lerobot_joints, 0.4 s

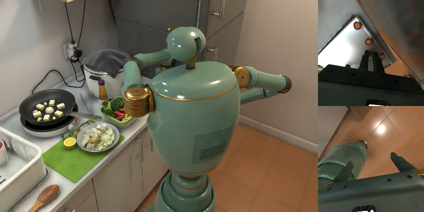R joints -17 74 -36 136 50 -77 84, 182 -321 711, 0 0 -100, 0 -100 0, 110. L joints 98 -11 -104 58 124 -93 77, 510 -96 884, -1 0 -100, -33 -95 0, 14. Torso joints 287. Base. Camera -798 551 1869, 71 -33 -61, -41 -91 1
{"right_j1.pos": -16.9, "right_j2.pos": 74.0, "right_j3.pos": -36.0, "right_j4.pos": 136.2, "right_j5.pos": 50.4, "right_j6.pos": -76.9, "right_j7.pos": 84.4, "right_grip.pos": 100, "left_j1.pos": 98.1, "left_j2.pos": -10.9, "left_j3.pos": -104.1, "left_j4.pos": 57.9, "left_j5.pos": 124.3, "left_j6.pos": -93.1, "left_j7.pos": 77.1, "left_grip.pos": 12, "t1.pos": 286.9, "forward.pos": 0.0, "left.pos": 0.0, "turn_left.pos": 0.0}

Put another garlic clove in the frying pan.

{"right_j1.pos": -16.9, "right_j2.pos": 73.9, "right_j3.pos": -36.0, "right_j4.pos": 136.3, "right_j5.pos": 50.4, "right_j6.pos": -77.0, "right_j7.pos": 84.4, "right_grip.pos": 100, "left_j1.pos": 106.0, "left_j2.pos": -2.7, "left_j3.pos": -101.3, "left_j4.pos": 71.9, "left_j5.pos": 129.7, "left_j6.pos": -97.6, "left_j7.pos": 81.5, "left_grip.pos": 10, "t1.pos": 287.0, "forward.pos": 0.0, "left.pos": 0.1, "turn_left.pos": 0.0}
